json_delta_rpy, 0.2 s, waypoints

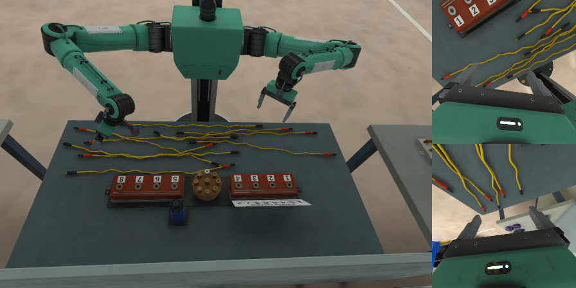R 566 -414 198, -5 -57 -82, 98 -18 6, 110. L 486 266 260, 12 -10 -99, -61 -79 0, 110. Base. Camera 1135 -39 945, -58 8 -81, 4 100 7

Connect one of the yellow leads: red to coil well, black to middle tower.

{"right": {"position": {"x": -11.4, "y": -9.6, "z": -2.9}, "rotation": {"roll": -1.0, "pitch": 2.5, "yaw": -2.9}}, "left": {"position": {"x": -0.1, "y": 0.0, "z": 0.0}}, "base": {"forward": -0.1, "left": -0.1, "turn_left": 0.0}}
